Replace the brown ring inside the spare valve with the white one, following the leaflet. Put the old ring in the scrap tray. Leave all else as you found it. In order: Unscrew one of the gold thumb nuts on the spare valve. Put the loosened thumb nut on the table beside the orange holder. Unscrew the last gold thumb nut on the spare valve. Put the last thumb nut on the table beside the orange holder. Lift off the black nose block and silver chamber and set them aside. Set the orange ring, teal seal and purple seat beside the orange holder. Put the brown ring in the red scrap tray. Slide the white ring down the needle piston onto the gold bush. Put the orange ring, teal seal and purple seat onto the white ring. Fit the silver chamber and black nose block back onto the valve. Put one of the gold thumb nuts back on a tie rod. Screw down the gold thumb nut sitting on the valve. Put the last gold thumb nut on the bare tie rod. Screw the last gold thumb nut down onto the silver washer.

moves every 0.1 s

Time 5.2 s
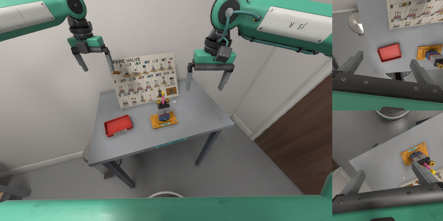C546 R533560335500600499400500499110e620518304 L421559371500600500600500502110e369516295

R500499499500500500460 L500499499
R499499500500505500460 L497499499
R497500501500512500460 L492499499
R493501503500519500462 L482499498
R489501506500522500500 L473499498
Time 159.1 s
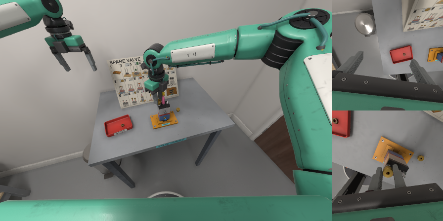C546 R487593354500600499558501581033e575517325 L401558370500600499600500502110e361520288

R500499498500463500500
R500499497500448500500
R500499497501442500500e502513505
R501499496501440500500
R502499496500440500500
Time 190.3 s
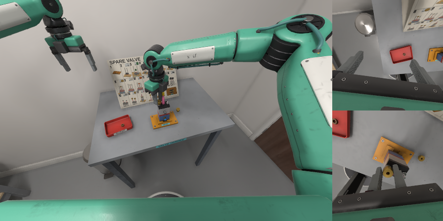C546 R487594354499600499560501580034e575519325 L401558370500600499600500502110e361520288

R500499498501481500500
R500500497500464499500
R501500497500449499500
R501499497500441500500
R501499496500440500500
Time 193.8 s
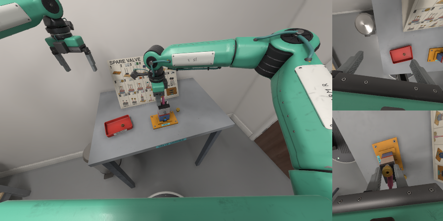C546 R487594353500600499471501596029e577526327 L401559370500600499600500502110e361520288

R502499497500446500500
R503500498500447500500
R503499498500451500500
R502500498500469500500
R501499499500488500500
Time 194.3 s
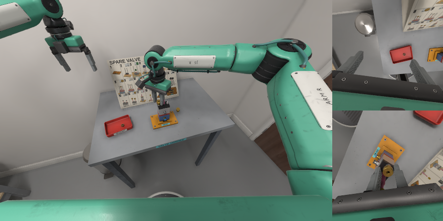C546 R488594352500600499412500548029e579531329 L401558370500600499600500502110e361520288

hold
hold
R501499499500501500484
Re499496499
hold
hold
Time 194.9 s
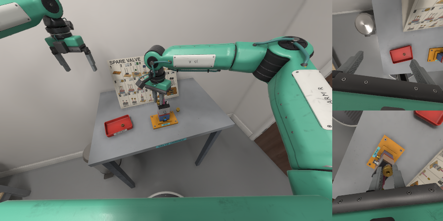C546 R488594353500600499412500548022e578530328 L401558370500600499600500502110e361520288

R501499499501501500500
R501499499501508500500
R500499499500517500500
R500499499500521500500
R501499499500521501500
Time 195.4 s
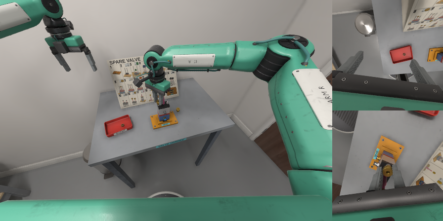C546 R488594353500600499424501565022e578529328 L401558370500600499600500502110e361520288

R501499499500521501500
R500499499500521500500
R500499499500521500500
R500499499500521501500
R501499499500521501500
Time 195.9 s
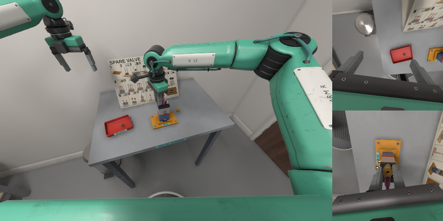C546 R488594353500600499454501589022e578528328 L401558370500600499600500502110e361520288

R500499499500521500500
R500499499500521500500
R501499499500521500500e498495499
R501499500500521501500
R501499500500521500500
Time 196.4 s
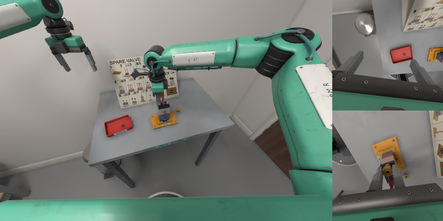C546 R488594353500600499492501600022e577525327 L401559370500600499600500502110e361520288

R501499500500521500500
R501499499500521500500
R501499499500521500500
R501499499500520500500
R501499499500515500500
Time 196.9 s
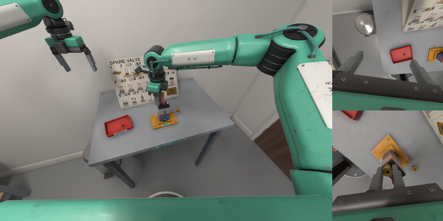C546 R488594353500600499529501596022e576523327 L401559370500600499600500502110e361520288

R501499499500509500500
R501499499500507500500
R501499499500507500500e498497499
R501499499500506500500
R501499499500499500500
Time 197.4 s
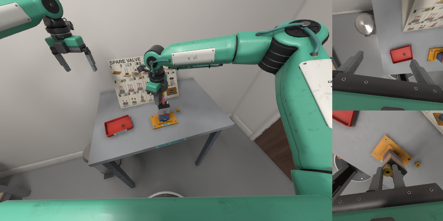C546 R488594353500600499541501591022e576522326 L401559370500600499600500502110e361520288

hold
hold
hold
hold
R501499499500499500512
hold
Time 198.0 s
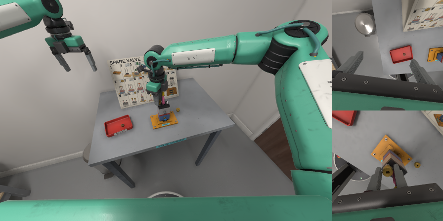C546 R488594353500600499539501592034e576522326 L401559370500600499600500502110e361520288

hold
hold
R501497498
R501490498
R501480499
R502466500
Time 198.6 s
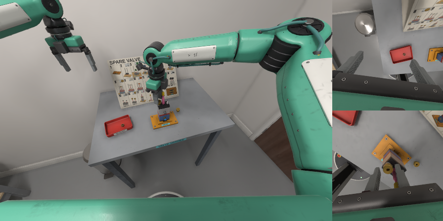C546 R488590353500600499539501592034e576520325 L401559370500600499600500502110e361520288

R505457500
R511457504500499500500
R517467509500496500500
R521484513500490500500
R524500515500485500500
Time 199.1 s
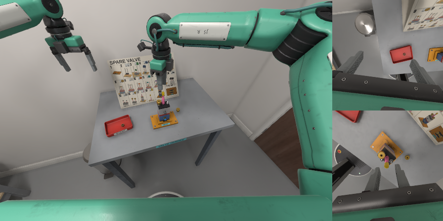C546 R494572357500600499532501595034e581515322 L401559370500600499600500502110e361520288

R528514517500482500500
R531523519500482500500
R531530519500482500500
R530534518500482500500
R527537516501482500500
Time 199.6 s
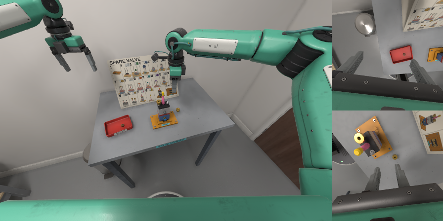C546 R509585368500600499499501600034e592526324 L401559370500600499600500502110e361520288

R523540514501483500500
R518544511500487500500e508525504
R514547508500490500500e505524504
R510548505501491500500e501524505
R506545502501492500500
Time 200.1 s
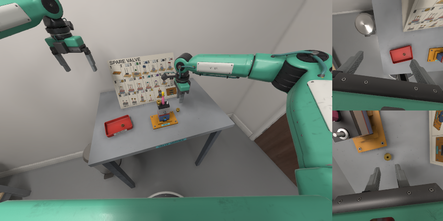C546 R517610373500600499475501597034e596538325 L401559370500600499600500502110e361520288

R503534500500494500500
R501521499500497500500
R500509499
hold
hold
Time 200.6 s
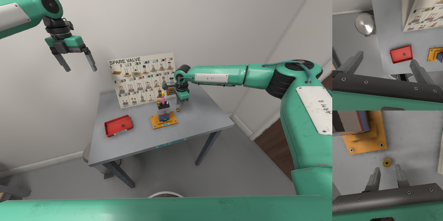C546 R518621374500600499469501595034e596544326 L401559370500600499600500502110e361520288

R502506499
R502514500
R502518500
R501516499
R501510498
